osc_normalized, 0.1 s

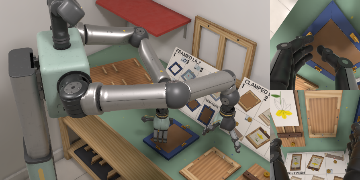R 660 -273 234, -1 0 -100, -47 88 0, 126, tips 0 -82 141, 23 80 144, 0 80 143, -23 79 144. L 469 -32 68, -1 0 -100, 40 92 0, 6, tips 0 13 145, 23 -11 147, 0 -11 147, -23 -11 147. Base. Camera -1 -1373 1443, 20 77 -61, 97 -25 -1

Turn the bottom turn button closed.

[0.000, 0.000, 0.000, 0.000, 0.000, 0.000, -1.00, 0.000, 0.000, 0.000, 0.000, 0.000, 0.000, 0.000, 0.000, 0.000, 0.000, 0.000, 0.000, -0.027, -0.018, -0.024, 0.001, -0.001, -0.227, 0.90, 0.000, 0.000, 0.000, 0.000, 0.000, 0.000, 0.000, 0.000, 0.000, 0.000, 0.000, 0.000, 0.000, 0.000, 0.000]
